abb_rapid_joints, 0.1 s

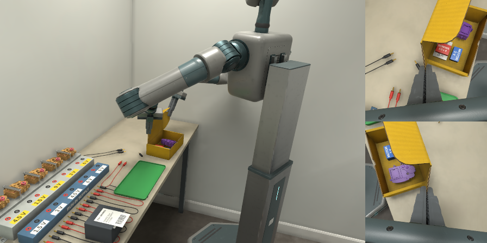R joints 53 22 -70 88 67 -71 -30, 609 12 172, 3 41 -91, 100 -5 1, 2. L joints 34 64 -66 125 45 -58 25, 487 285 171, 34 -25 -91, -61 -79 -1, 2. Torso joints 935. Base. Camera -668 1284 860, 62 -69 -38, -72 -69 7
T_ROB_R: MoveAbsJ [53.0,21.9,-69.9,88.2,67.0,-71.1,-29.8], vmax, fine, tool0;
T_ROB_R: g_MoveTo 1.8;
T_ROB_L: MoveAbsJ [34.4,64.5,-66.2,124.9,45.3,-57.6,24.7], vmax, fine, tool0;
T_ROB_L: g_MoveTo 1.8;
Set_torso [934.9];
Set_base [0.0,0.0,0.0];

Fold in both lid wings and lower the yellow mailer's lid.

T_ROB_R: MoveAbsJ [50.1,23.1,-69.1,94.8,58.9,-70.7,-13.6], vmax, fine, tool0;
T_ROB_R: g_MoveTo 0.4;
T_ROB_L: MoveAbsJ [31.2,61.2,-64.2,128.6,35.8,-66.0,41.2], vmax, fine, tool0;
T_ROB_L: g_MoveTo 0.1;
